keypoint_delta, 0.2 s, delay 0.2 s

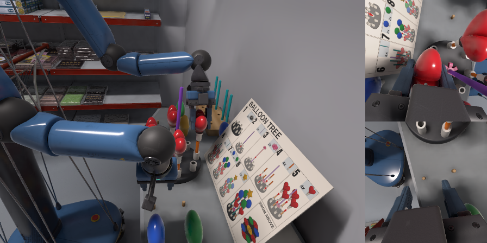R -43 482 437, -3 92 39, 100 0 9, 58. L 88 433 670, 7 91 -42, -99 0 -16, 44. Base. Camera 622, 3 53 85, 100 -6 0

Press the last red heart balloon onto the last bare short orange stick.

R500500500 L497512500507500500493500498 B500500500
